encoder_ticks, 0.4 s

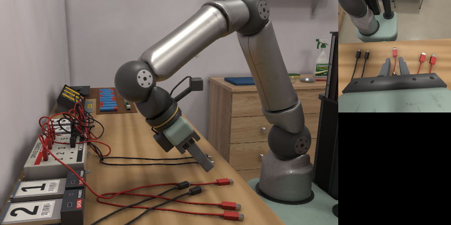R joints -10 21 21 97 10 98 26, 349 213 55, -63 -5 -78, -8 100 0, 24. Torso joints 305. Camera 538 867 335, -17 -95 -25, -99 17 0
1930,2285,2281,3157,2159,3164,2344,24,305

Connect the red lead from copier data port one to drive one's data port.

1931,2287,2282,3163,2165,3164,2341,24,305
